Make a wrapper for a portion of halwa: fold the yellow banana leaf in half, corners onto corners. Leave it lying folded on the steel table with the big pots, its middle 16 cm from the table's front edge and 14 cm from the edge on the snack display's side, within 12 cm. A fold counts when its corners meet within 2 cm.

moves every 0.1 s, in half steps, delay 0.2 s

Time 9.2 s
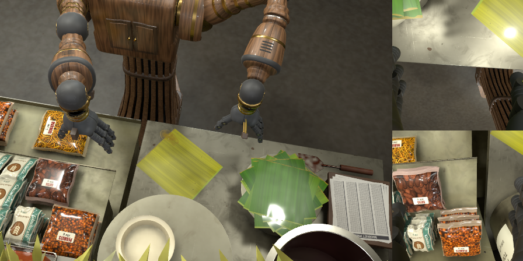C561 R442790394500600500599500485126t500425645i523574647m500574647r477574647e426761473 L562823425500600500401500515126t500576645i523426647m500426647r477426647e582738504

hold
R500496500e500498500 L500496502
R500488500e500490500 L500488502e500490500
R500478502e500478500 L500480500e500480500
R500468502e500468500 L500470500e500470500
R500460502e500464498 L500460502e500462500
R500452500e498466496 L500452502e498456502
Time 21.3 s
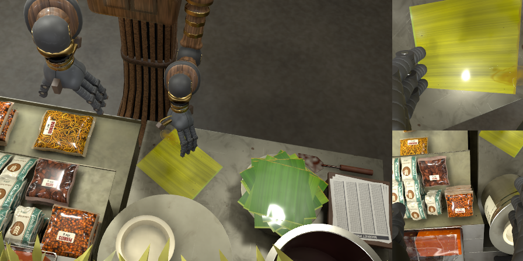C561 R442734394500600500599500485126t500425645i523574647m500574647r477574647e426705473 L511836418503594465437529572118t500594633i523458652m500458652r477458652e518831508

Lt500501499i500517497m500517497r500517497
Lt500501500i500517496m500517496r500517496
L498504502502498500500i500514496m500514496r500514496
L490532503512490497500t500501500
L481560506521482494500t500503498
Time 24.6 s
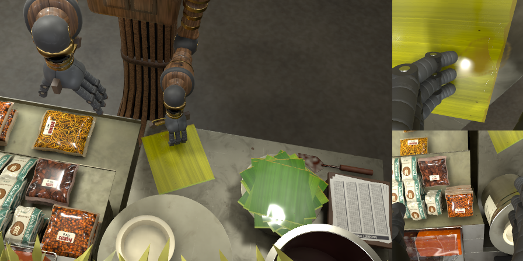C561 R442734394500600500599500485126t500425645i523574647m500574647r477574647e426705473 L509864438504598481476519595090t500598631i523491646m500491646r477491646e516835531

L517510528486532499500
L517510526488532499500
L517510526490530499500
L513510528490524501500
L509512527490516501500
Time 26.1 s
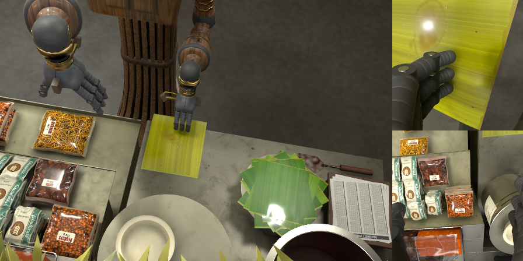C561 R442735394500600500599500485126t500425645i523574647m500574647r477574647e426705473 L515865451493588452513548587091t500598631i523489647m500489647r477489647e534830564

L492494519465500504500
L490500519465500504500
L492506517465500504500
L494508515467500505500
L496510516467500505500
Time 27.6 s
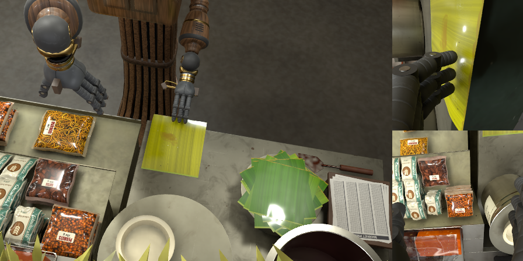C561 R442734394500600500599500485126t500425645i523574647m500574647r477574647e426705473 L512866459486536408505593535090t500598631i523490647m500490647r477490647e531814592

Lt500471512m500502499
Lt500469510
Lt500468508
Lt500468504
Lt500468501
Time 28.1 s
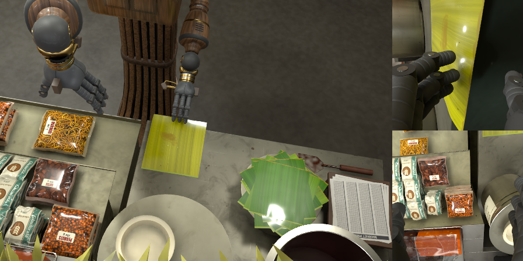C561 R442734394500600500599500485126t500425645i523574647m500574647r477574647e426705473 L512866459486536408505593535048t500561650i523488647m500495645r477488647e531814592

Lt500468498
Lt500474496
Lt500481494
Lt500486494
Lt500489493
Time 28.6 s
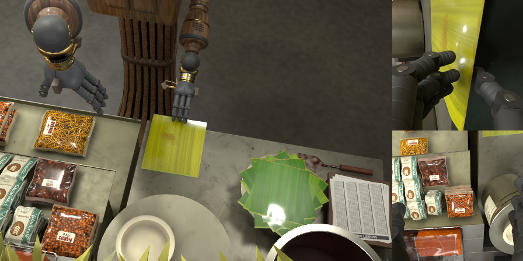C561 R442734394500600500599500485126t500425645i523574647m500574647r477574647e426705473 L512866459486536408505593535006t500519651i523488647m500495644r477488647e531814592

Lt500492495
hold
hold
hold
Lt500495497
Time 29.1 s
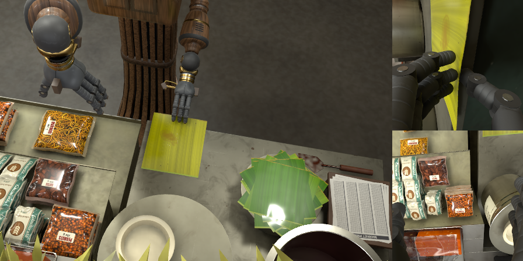C561 R442734394500600500599500485126t500425645i523574647m500574647r477574647e426705473 L512866459486536408505593535000t500509645i523488647m500492645r477488647e531814592

R503508494500508498500 L500494500
R508526485499522492500 L500482498502500498500
R510538477499530488500 L501474494
R510538477499532486500e492538479 L499472494502498500500
R512540477501532486500e492554477 L499472494504500500500
R512538479501532486500e493554475 L499470492504500498500
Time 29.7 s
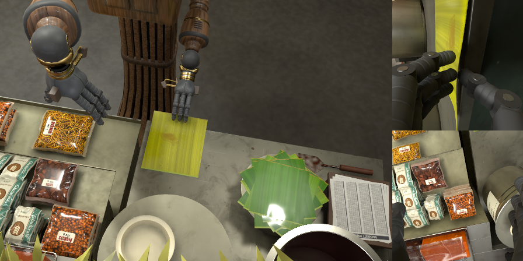C561 R444741390508600499593492465126t500425645i523574647m500574647r477574647e424712470 L512861458486537408506593537000t500509644i523488647m500492645r477488647e530814593

R512538479501532488500e494540483 L499472488506500499500
R512538481503532488500e495528491 L499474488506502501500
R510536483503532486500 L499474488506502501500
R510536485505532486500 L499474486506502499500
R510538485507532487500 L498474484
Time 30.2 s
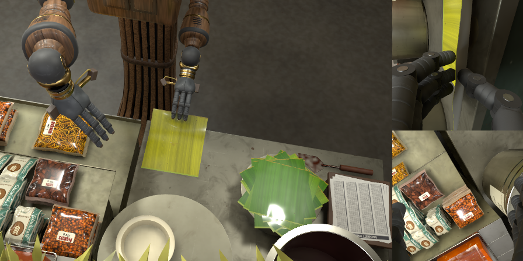C561 R447752384519598497577483438126t500425645i523574647m500574647r477574647e423724466 L511854455485542410506591542000t500509644i523488647m500492645r477488647e530815591

R508534485505532488500 L498476484504500498500
R509536487505532488500 L499476486506500499500
R509536487507532487500 L500476484506502499500
R509534487507532487500 L500474482506502499500
R509534489509532487500 L500476484508502499500
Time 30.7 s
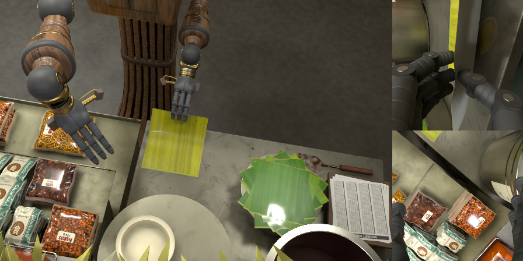C561 R450762380530595496551480416126t500425645i523574647m500574647r477574647e421733464 L511847451485547413508588546000t500509644i523488647m500492645r477488647e531818586

R509536491509530487500 L498476484508502499500
R507534493509530487500 L498476484510502499500
R507534493511530487500 L498476484510502499500
R507534493511530487500 L498476482508504497500
R507534495511530487500 L498476482508504497500
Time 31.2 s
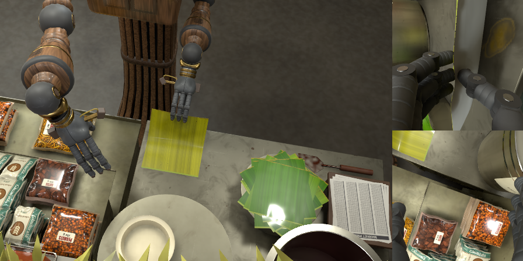C561 R453773377541591494518485403126t500425645i523574647m500574647r477574647e420743463 L510840446484555418511583554000t500509644i523488647m500492645r477488647e533824578

R508532497511530487500 L500478482510502499500
R506532497513530487500 L500478480510502499500
R504532496513530487500 L498476480508504499500
R504532496513530487500 L496478481508504499500
R506532499515530488500 L498478482510502497500
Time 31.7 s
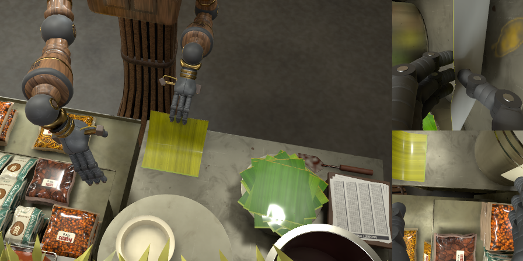C561 R455781376549587491491495401126t500425645i523574647m500574647r477574647e419755463 L510835441483562423514579560000t500509644i523488647m500492645r477488647e536830564

R506530501516528486500 L498478480510502497500
R504530500516528486500 L496478479510502499500
R504532500515528488500 L496480479508504499500
R504530500515528488500 L498480478508504497500
R506530503518528486500 L498480478508504497500
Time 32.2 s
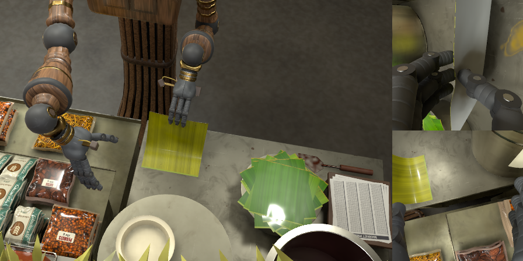C561 R456791375558581488462514409126t500425645i523574647m500574647r477574647e418766465 L509829435482569430518572567000t500509644i523488647m500492645r477488647e537834548

R504530504518526486500 L496480479508504499500
R502528504517526488500 L496480479508504499500
R501528506517526488500 L496480479506504499500
R501528506518526486500 L496480479506504497500
R503528506518526486500 L498480480508504497500
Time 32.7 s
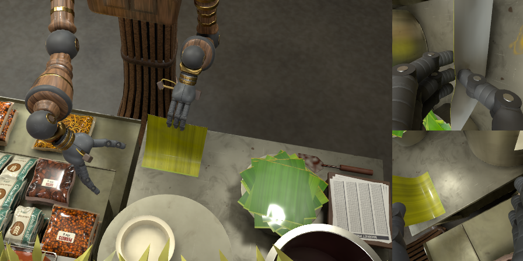C561 R457799376564575486445533424126t500425645i523574647m500574647r477574647e417776467 L508824429481574436521567571000t500509644i523488647m500492645r477488647e537835531

R501526506520526486500 L496480477508504499500
R501526508520526486500 L496482477506504499500
R503526508520526486500 L496484477506504497500
R503526510522524486500 L494484477508504497500
R501524512522524486500 L495484475508504499500
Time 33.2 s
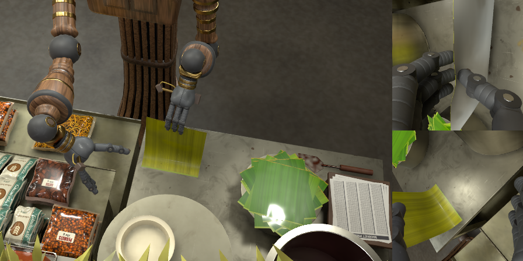C561 R458807378571568482433556450126t500425645i523574647m500574647r477574647e416786472 L507819422481579442526561575000t500509644i523488647m500492645r477488647e534833516

R499526510520524486500 L495484475506504499500
R501526510520524486500 L497484476506504499500
R501524512522522484500 L497486476506504499500
R499522514522522484500 L497486476504504498500
R499522514522524486500 L493488475504504498500
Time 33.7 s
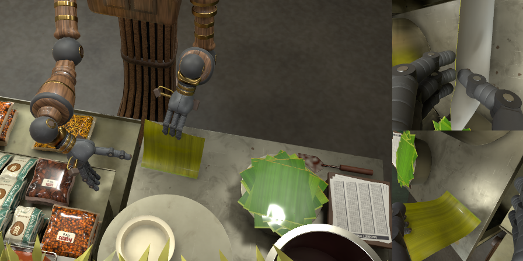C561 R458813381575563479434571476126t500425645i523574647m500574647r477574647e416795477 L506816416480583448529556578000t500509644i523488647m500492645r477488647e532830503

R498524516522522486500 L493488475504504496500
R498522516522522484500 L495488475504504496500
R499520514524522484500 L495490475504504498500
R500520516524520484500 L495490473504504498500
R501516514517516488500 L496492479504504498500
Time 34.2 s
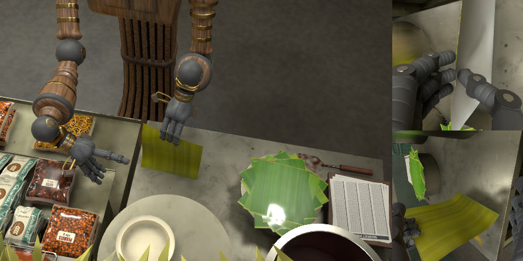C561 R458820385579556475443582507126t500425645i523574647m500574647r477574647e416803483 L504813409480586453534551579000t500509644i523488647m500492645r477488647e528826493

L497496492
hold
hold
hold
hold
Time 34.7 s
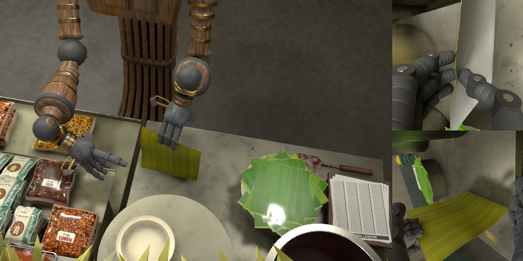C561 R458822386580554473449584517126t500425645i523574647m500574647r477574647e416806486 L503812406479587455536550579000t500509644i523488647m500492645r477488647e527824490

L500492500498500502500
L500484498496500502500
L500482498
L498484498498500502500
L496490496
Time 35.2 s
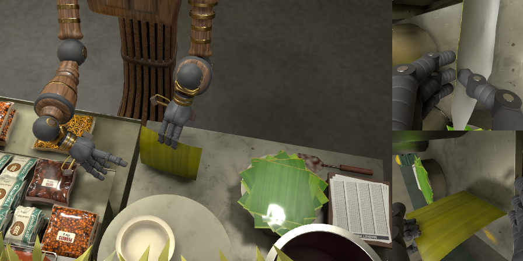C561 R458822386580554473449584517126t500425645i523574647m500574647r477574647e416806486 L503809406479586453535551578000t500509644i523488647m500492645r477488647e527823489

L497496494500500500500
L497504494502500498500
L497510492504500498500
L493512487506500497500
L492510481506500497500
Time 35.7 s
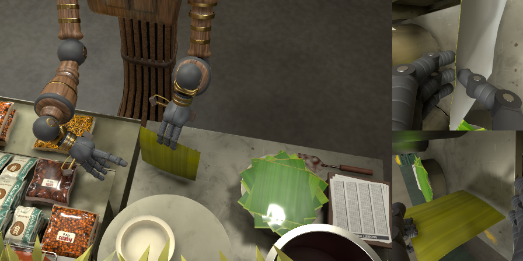C561 R458822386580554473449584517126t500425645i523574647m500574647r477574647e416806486 L502809404479586454535550579000t500509644i523488647m500492646r477488647e526822487

L488508477506500497500
L487508472506500497500
L487510470504500498500
L487510470504500498500
L489510473
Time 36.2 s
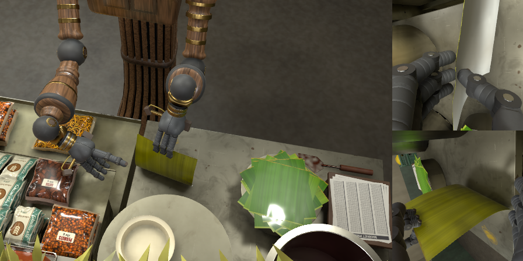C561 R458822386580554473449584517126t500425645i523574647m500574647r477574647e416806486 L499812397481590460537544582000t500509644i523488647m500492646r477488647e520819482

L489512475
L490514477
L492514483498500500500
L495508491
hold
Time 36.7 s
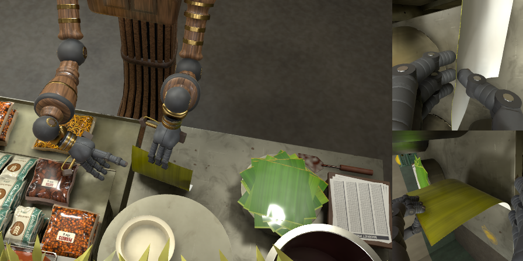C561 R458822386580554473449584517126t500425645i523574647m500574647r477574647e416806486 L496816390482590461537543582000t500509644i523488647m500492646r477488647e517817480

hold
hold
hold
L500500500
hold
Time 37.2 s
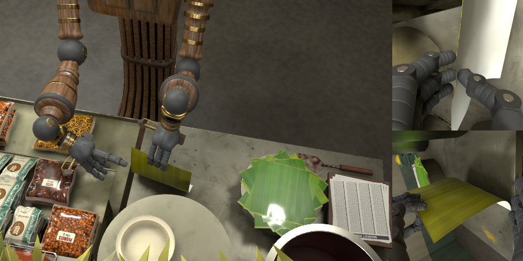C561 R458822386580554473449584517126t500425645i523574647m500574647r477574647e416806486 L496816390482590460537544582000t500509644i523488647m500492646r477488647e517817480

hold
hold
L495514489489498505500
L488528477479498510500
L489534475475498511500
L490534477473498511500
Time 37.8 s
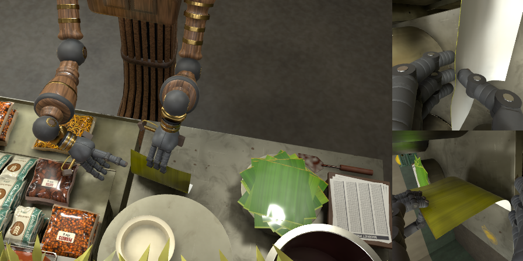C561 R458822386580554473449584517126t500425645i523574647m500574647r477574647e416806486 L495820387479586453535551579000t500509644i523488647m500492646r477488647e517819483

L492534481473498511500
L492532483473500511500
L493532487475500511500
L495532491475498509500
L497534494473498509500
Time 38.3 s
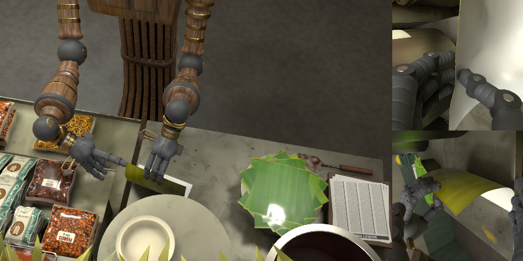C561 R458822386580554473449584517126t500425645i523574647m500574647r477574647e416806486 L492829381471569434527572564000t500509644i523488647m500492646r477488647e520827496

L498536498473498511500
L500534504473498511500
L503534508473498511500
L505534511475498511500
L505536513475498509500
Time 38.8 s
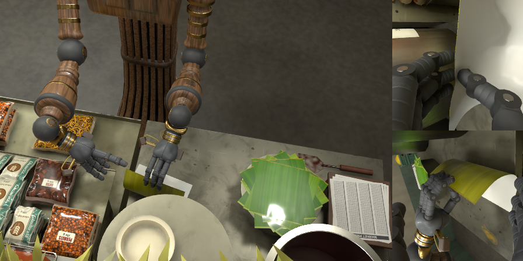C561 R458822386580554473449584517126t500425645i523574647m500574647r477574647e416806486 L492839381466545417517589542000t500509644i523488647m500492646r477488647e524832510

L506538519473498509500
L509538525475498509500
L513536530481500508500
L515534532487500505500
L516530536
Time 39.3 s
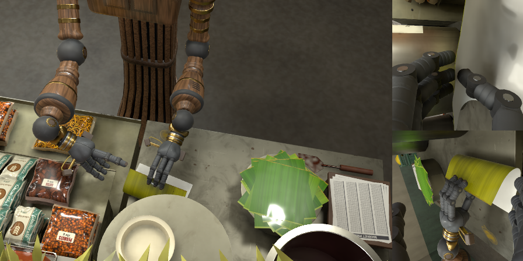C561 R458822386580554473449584517126t500425645i523574647m500574647r477574647e416806486 L494849387464524410508597523000t500509644i523488647m500492646r477488647e527835523

L516524538
L516516540504500498500
L516508538511500495500
L511502525508500497500
hold
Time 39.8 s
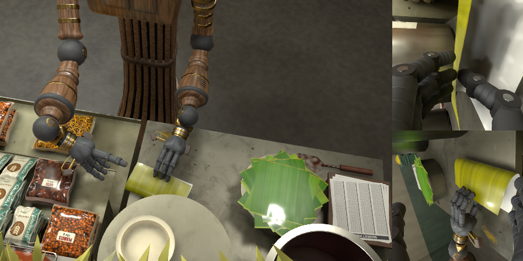C561 R458822386580554473449584517126t500425645i523574647m500574647r477574647e416806486 L499854396465527410510596525000t500509644i523488647m500492646r477488647e532835533

hold
hold
hold
hold
hold
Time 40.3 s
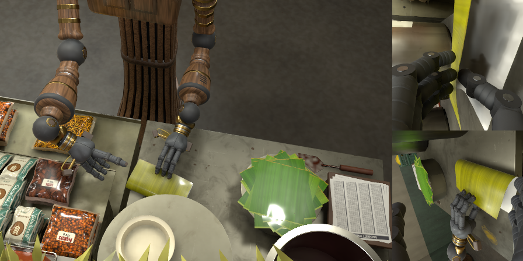C561 R458822386580554473449584517126t500425645i523574647m500574647r477574647e416806486 L499855397465528411510596526000t500509644i523488647m500492646r477488647e533835534

L500500500
R504502500 L500500500
R524512497499498494500 L500500502
R545524493497496490500 L502500504
R553526492497496488500 L503498506
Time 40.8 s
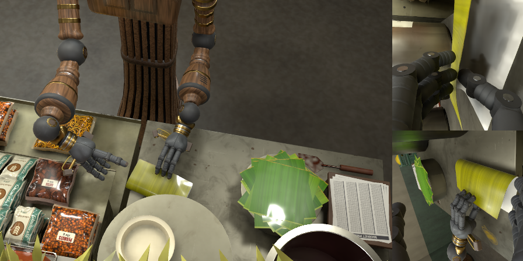C561 R462824386582551474451586515126t500425645i523574647m500574647r477574647e417806486 L499855397465528411510596526000t500509644i523488647m500492646r477488647e533835534

R555526492497496488500 L503498506
R555526490495498489500 L501500506
R555526490495500489500 L502500504
R555526490497502490500
R551526489499504492500
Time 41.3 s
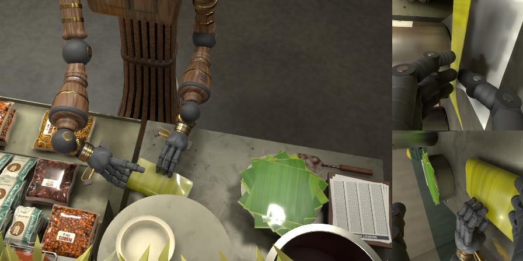C561 R478831383588541474461591512126t500425645i523574647m500574647r477574647e422802483 L500855399465528411510596526000t500509644i523488647m500492646r477488647e533835535

R529526493498502496500 L500504502504500498500
R508526499 L500510502506500497500
R498524500 L498512500508500497500
R498522500500502500500 L498512500513500495500
R500522502 L498510500513500495500
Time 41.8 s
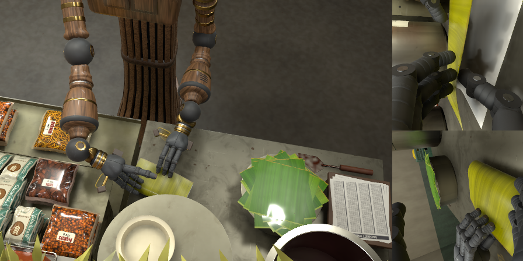C561 R483838381588538473463592511126t500425645i523574647m500574647r477574647e423798481 L500857399466533412512595530000t500509644i523488647m500492646r477488647e533835535

R502522502 L500510498513500495500
R500520500 L500510496515500496500
R500518500 L498508496515500494500
R498518500 L498506498515500494500
R498516500 L498506498513500495500t500492497
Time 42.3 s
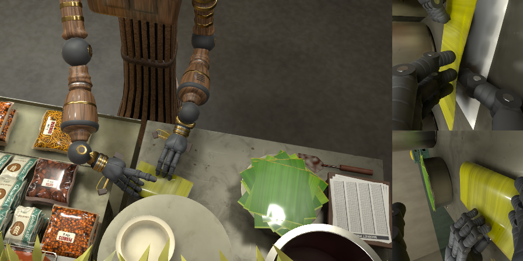C561 R483844381588538472464592511126t500425645i523574647m500574647r477574647e422796479 L500860398468547418517588544000t500509644i523488647m500492646r477488647e532835531

R500508500 Lt500492496
L500500500502500500500t500491496
Lt500489494
Lt500488493
Lt500494497
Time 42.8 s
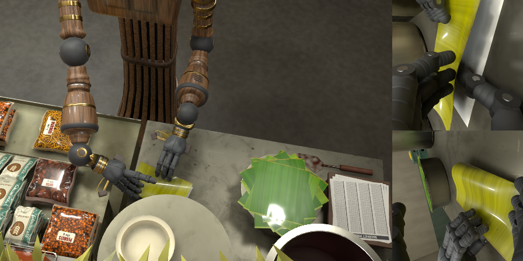C561 R483846381588538472464592511126t500425645i523574647m500574647r477574647e422794477 L500861398469551420518586548000t500507644i523488647m500490646r477488647e531835529

Lt500498499
hold
Lt500499500
hold
Rt500501500
Rt500497498
Rt500510503
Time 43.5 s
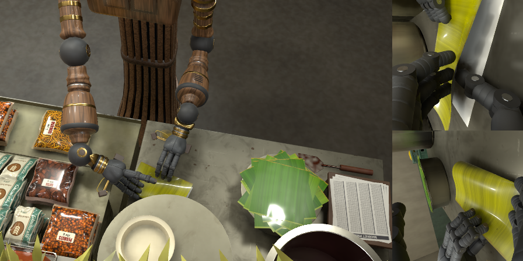C561 R483846381588538472464592511126t500425645i523574647m500574647r477574647e422794477 L499861398469551420518586548000t500506643i523488647m500489647r477488647e531835529

Rt500527508
hold
Rt500530505
Rt500530502
Rt500530500
Rt500529497
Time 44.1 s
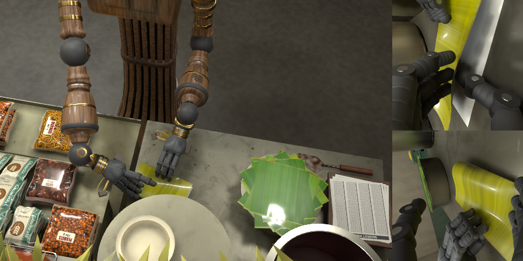C561 R483846381588538472464592511098t500458653i523574647m500574647r477574647e422794477 L499861398469551420518586548000t500506643i523488647m500489647r477488647e531835529

Rt500529494
Rt500526493
Rt500521492
Rt500516491
Rt500512491
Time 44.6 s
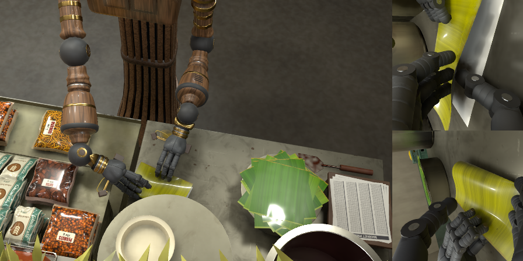C561 R483846381588538472464592511060t500496647i523574647m500574647r477574647e422794477 L499861398469551420518586548000t500506643i523488647m500489647r477488647e531835529

R500504500t500509491
R500512500t500509490
R498516502t500508489
R498512502t500507489
R498510502t500505490
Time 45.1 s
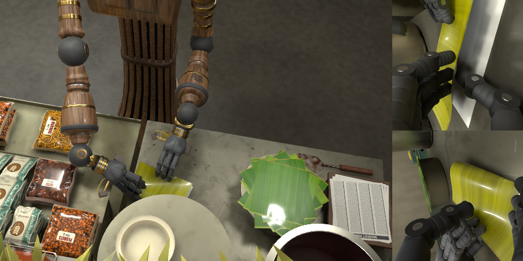C561 R483848381588538472464593511043t500512633i523573647m500572647r477572647e421789474 L499861398469551420518586547000t500506643i523488647m500489647r477488647e531835529

R500508502t500503494
hold
hold
Re499492494
Lt500502501i500501500m500501500r500501500
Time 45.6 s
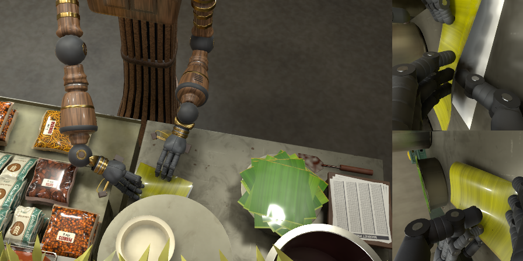C561 R483848381588538472463592511036t500517625i523571648m500570648r477570648e420787473 L499861398469551420518586547000t500506643i523488647m500489647r477488647e531835529

Lt500517502i500493500m500491500r500493500
L500498500502500498500t500529501i500484500m500480499r500484500
L502496502504500498500t500532500i500482500m500480500r500482500
L502498502504500498500t500538497i500475500m500477500r500478500
L507498513510500497500t500546494i500471500m500473500r500474500
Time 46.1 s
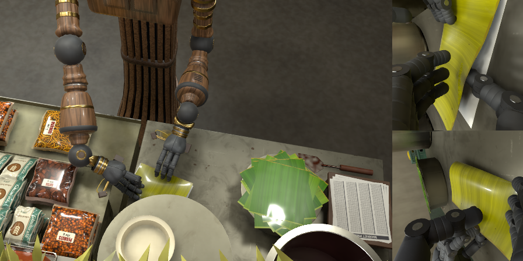C561 R483848381588538472463592511036t500517624i523571648m500570648r477570648e420785472 L499859398469552420519585549033t500525645i523476647m500474646r477476647e531835529

L515496532519500492500t500550493i500474500m500475500r500474500
L520496536527500489500t500546493
L524498525531500489500t500542492
L523498508533500489500t500538492
L522496502534500487500
